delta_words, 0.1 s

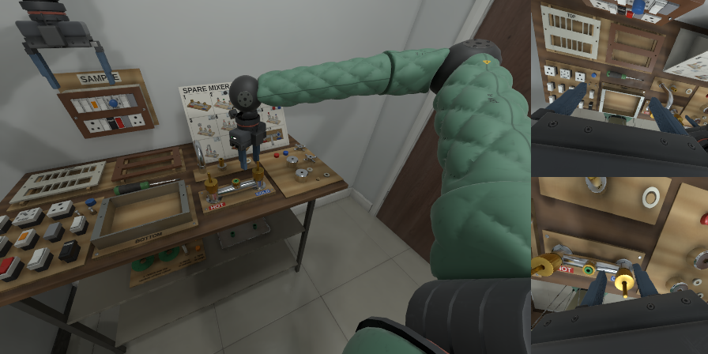R -49 352 522, 0 100 -1, 64 0 77, 47. L -471 118 545, 0 100 0, 92 0 39, 110. Base. Head -23 38. Camera 1294, 0 62 78, 100 0 0

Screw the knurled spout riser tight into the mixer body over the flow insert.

R left 32 down 1 away 24 ccw 23 L right 0 tipaway 0 B500500500
